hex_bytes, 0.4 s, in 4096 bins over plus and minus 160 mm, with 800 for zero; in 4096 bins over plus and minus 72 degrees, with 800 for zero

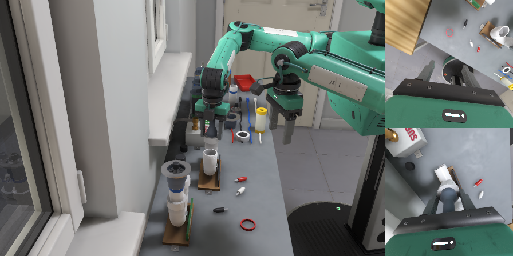R 71 683 1192, 1 100 0, 94 -1 -35, 53. L 238 516 914, 0 100 0, -27 0 96, 70. Base. Camera 828, 0 48 88, 100 -1 0

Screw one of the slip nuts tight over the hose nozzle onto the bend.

8088008037F77F2CFA91A8008008008008008005C3800800800
